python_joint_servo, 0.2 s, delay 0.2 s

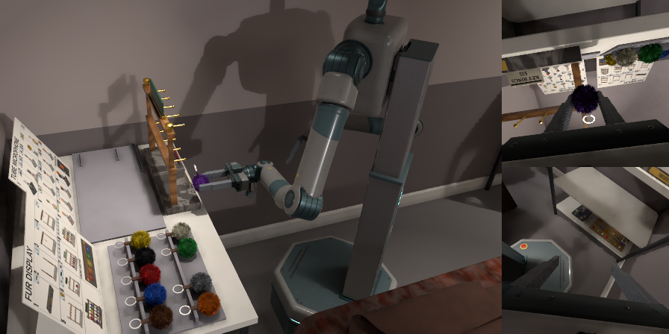R joints -32 10 -14 125 -150 69 -68, 260 -65 742, 24 54 -80, 96 -22 14, 128. L joints -3 36 -45 107 -68 -96 -79, 474 437 896, 66 75 2, -75 66 1, 55. Torso joints 831. Base. Camera -236 1556 1828, 35 -76 -54, -90 -44 5
right.servo_j([-0.556, 0.168, -0.242, 2.185, -2.625, 1.201, -1.184])
right.gripper.move(0.128)
left.servo_j([-0.057, 0.626, -0.780, 1.875, -1.180, -1.671, -1.387])
left.gripper.move(0.055)
torso.move(0.831)
base.move(0.000, 0.000, 0.000)

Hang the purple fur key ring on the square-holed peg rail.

right.servo_j([-0.556, 0.168, -0.242, 2.186, -2.624, 1.201, -1.185])
left.servo_j([0.088, 0.486, -0.847, 1.573, -1.409, -1.674, -1.298])
left.gripper.move(0.045)
